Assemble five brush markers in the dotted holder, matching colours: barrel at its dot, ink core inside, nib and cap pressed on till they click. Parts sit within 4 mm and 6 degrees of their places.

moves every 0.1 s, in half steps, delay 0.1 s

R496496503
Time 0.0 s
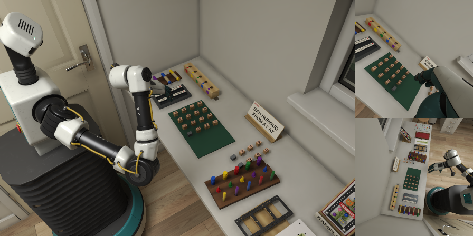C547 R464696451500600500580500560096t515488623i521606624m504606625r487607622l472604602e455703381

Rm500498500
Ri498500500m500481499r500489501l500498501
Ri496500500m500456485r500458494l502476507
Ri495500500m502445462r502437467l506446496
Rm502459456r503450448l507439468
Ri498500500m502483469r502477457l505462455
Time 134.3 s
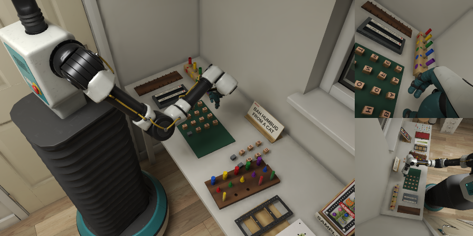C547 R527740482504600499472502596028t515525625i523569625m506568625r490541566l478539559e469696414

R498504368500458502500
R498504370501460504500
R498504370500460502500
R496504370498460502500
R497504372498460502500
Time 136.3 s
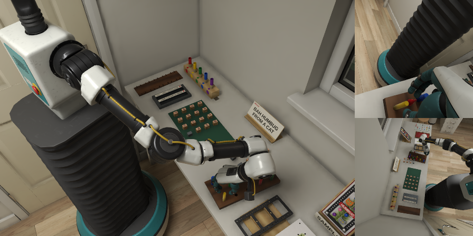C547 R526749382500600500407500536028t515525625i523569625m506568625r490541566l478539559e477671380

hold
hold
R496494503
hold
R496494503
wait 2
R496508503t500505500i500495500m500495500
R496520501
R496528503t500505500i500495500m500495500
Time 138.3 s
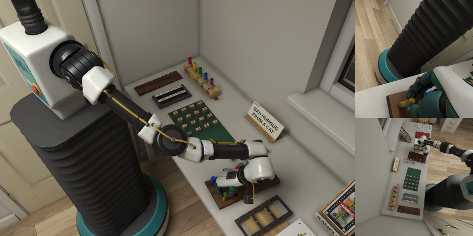C547 R527755382500600500407500536003t515538624i524556625m506556625r490541565l479539559e479676388

Rr500500497l501501497
Ri499495498r500500497
Rl500500498
Rr500500497l500500498
hold
R494494501r500501497l500501498
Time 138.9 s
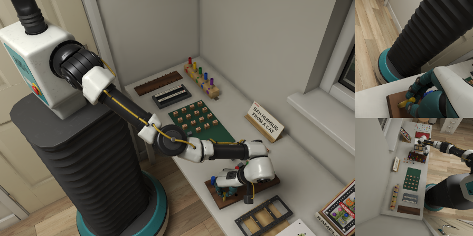C547 R527755382500600500407500536002t515539624i524556625m507556625r490541560l479540554e479676388

hold
Rt501509497m499495498r499501498l500501498
R495494503
Rr500501498l500501498
Rr500501499l501499501
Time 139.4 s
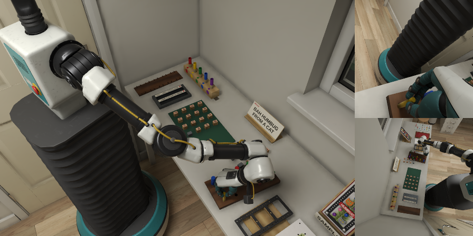C547 R526755382500600500407500536001t515539624i524556625m506555625r490542556l478542551e479676387

Rm500497499l501499501
hold
Rl501499501
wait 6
R494478501
R495460505
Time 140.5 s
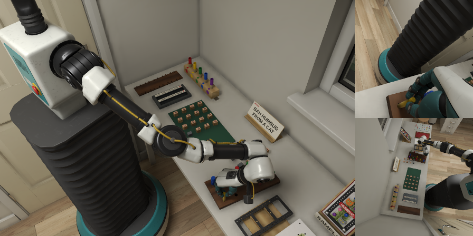C547 R526755382500600501407500536001t515539624i524556625m506555625r490542557l479540553e478675386

R494446522
R493446546500504500500
R491450579500510500500
R490458604500516500500
R489464617502522500500
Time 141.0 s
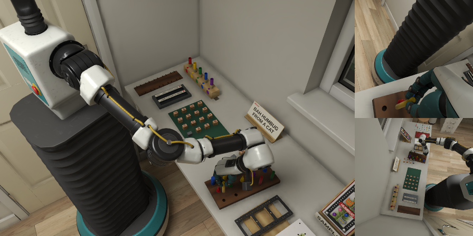C547 R526743393500600500408500540001t515539624i524556625m506555625r490542557l479540553e476667375

R491468618502528502500
R493470618502532502500
R493472620502532500500
R491472618502532500500
R492472620502534500500
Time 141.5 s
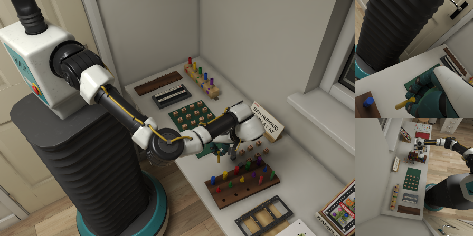C547 R524736423500600500421500562001t515539624i524556625m506555625r490542557l479540553e476670378

R492472620502534500500
R492472620502534500500
R491470618502532502500
R493472618502532502500
R492472620502534500500
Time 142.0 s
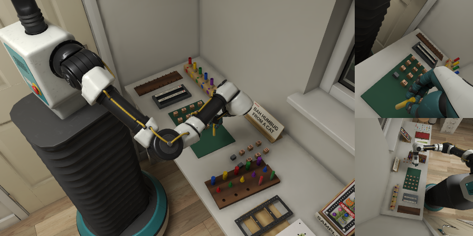C547 R522729454499600501442498582001t515539624i524556625m506555625r490542557l479540553e475682390

R492472620502534500500
R491470618502532500500
R491472618500532500500
R492472620500530500500
R491472618500526500500
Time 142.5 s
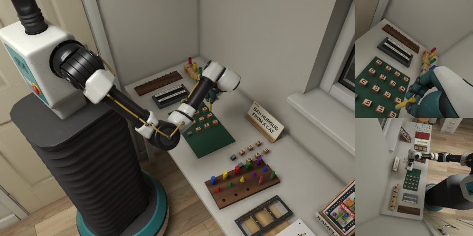C547 R521723484499600502468498595001t515539624i524556625m506555625r490542557l479540553e471695417

R491472608502518498500
R491474596502510498500
R494480571500504498500
R495486548
R496492523
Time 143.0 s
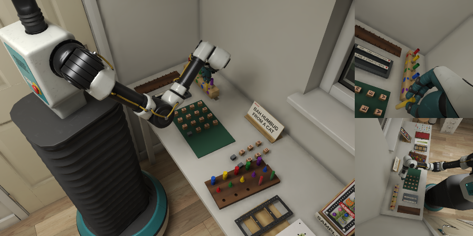C547 R519718508500600502480498598001t515539624i524556625m506555625r490542557l479540553e467696442

hold
hold
hold
hold
hold
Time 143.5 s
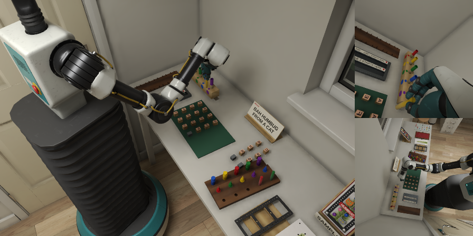C547 R519717510500600503479498598001t515539624i524556625m506555625r490542557l479540553e466696443

hold
R498500498
R500500498
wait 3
B501500501
B506502511
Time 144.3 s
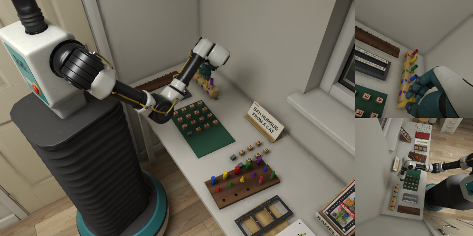C547 R520718510500600503479498598001t515539624i524556625m506555625r490542557l479540553e467696443

B514506527
B520510538
B520510538
B513506524
hold
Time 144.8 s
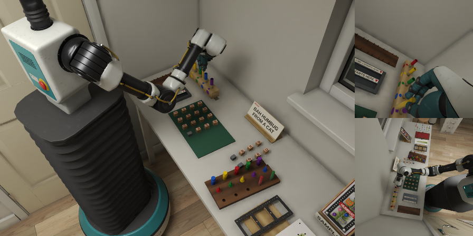C547 R515718534500600502469498595001t515539624i524556625m506555625r490542557l479540553e470696461

hold
hold
hold
hold
hold
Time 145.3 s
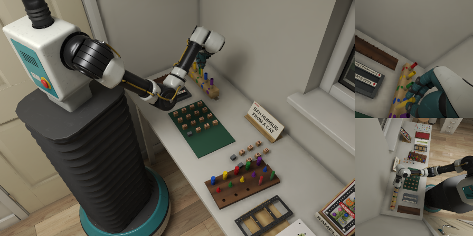C547 R515717532500600503469497595001t515539624i524556625m506555625r490542557l479540553e470696460

hold
hold
hold
hold
hold
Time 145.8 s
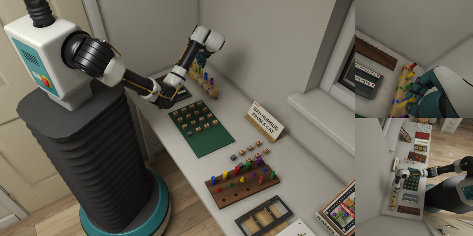C547 R515718533500600503469498595001t515539624i524556625m506555625r490542557l479540553e470696460

R494496520500502500500
R490496543500504500500
R484496575500514500500
R481496598500524500500
R476496615502532500500
